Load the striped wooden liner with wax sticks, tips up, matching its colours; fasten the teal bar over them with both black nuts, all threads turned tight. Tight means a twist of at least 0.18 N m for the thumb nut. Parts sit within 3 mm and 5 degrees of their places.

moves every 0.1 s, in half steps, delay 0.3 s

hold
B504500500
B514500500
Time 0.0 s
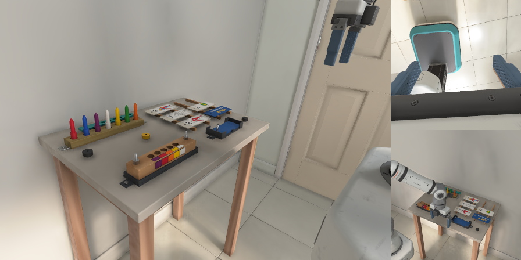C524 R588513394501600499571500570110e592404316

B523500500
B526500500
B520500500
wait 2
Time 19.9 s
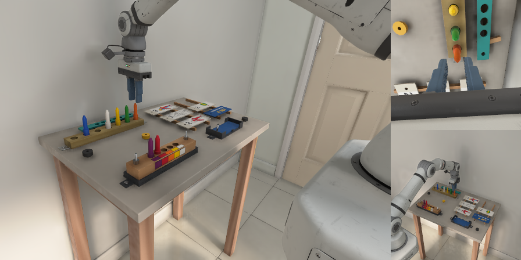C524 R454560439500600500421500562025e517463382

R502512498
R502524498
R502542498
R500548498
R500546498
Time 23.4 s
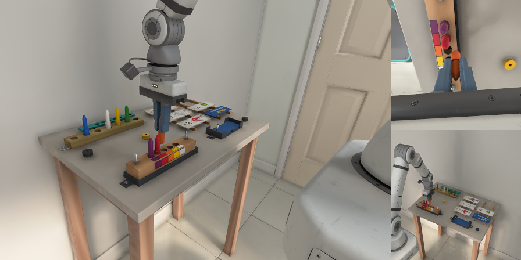C524 R486561380500600501421499561011e532426353

hold
R500508500
R500520500498502500500
R500530502
R500534502500500500500
R500530500
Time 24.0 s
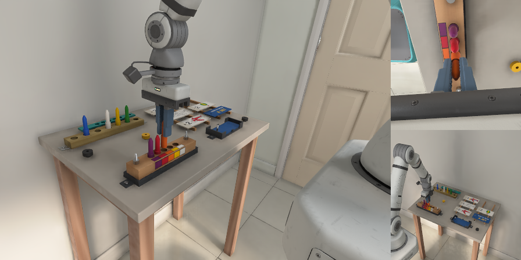C524 R486562379500600501421500562011e531427353

R500526498
R500514500
hold
hold
hold
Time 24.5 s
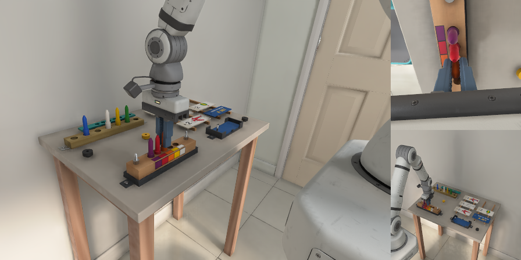C524 R486569379500600500421500562011e527431356

R500500500500500500514
hold
hold
hold
R500498500
R500484500
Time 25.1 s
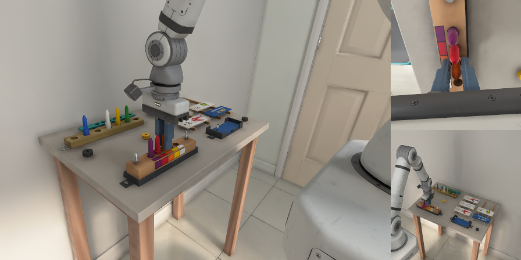C524 R486570379500600500421500562025e527431356

R500466500
R496440503
R490424512
R466436537
R442466561
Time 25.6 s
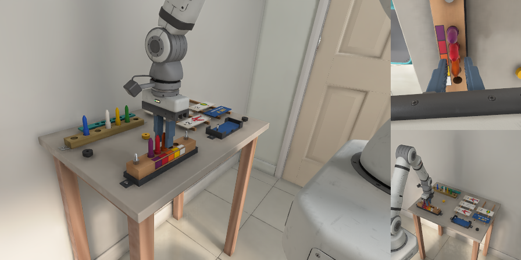C524 R486565379500600500421500562025e530427354

R425494578
R420508585
R420512585
R420514585
R417514584
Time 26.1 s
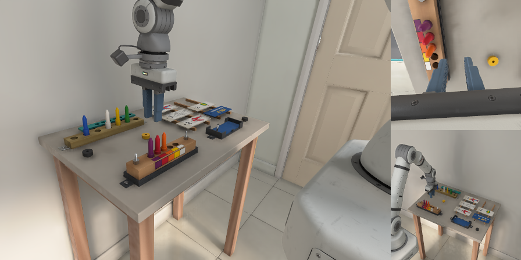C524 R474555392500600500421500562025e527432359

R419512583
R425512580
R432512573
R447508556
R464504537
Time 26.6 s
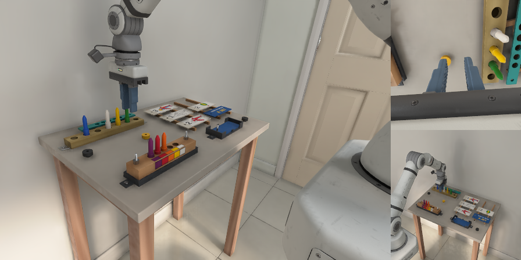C524 R453558414501600500421501562025e516452370

R483500517
hold
hold
hold
R500512500
